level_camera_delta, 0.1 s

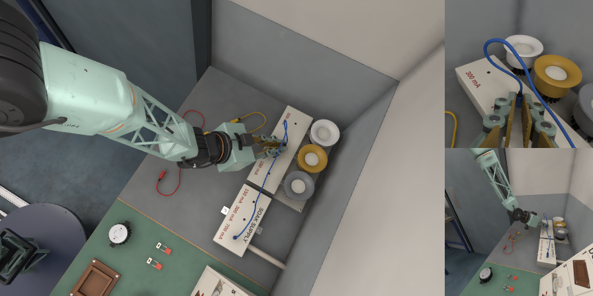R 216 896 316, 80 56 22, 27 0 -96, 11. Base. Camera 969, 4 94 33, 100 -4 0

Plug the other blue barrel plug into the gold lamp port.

R500499500500500500513 B500500500
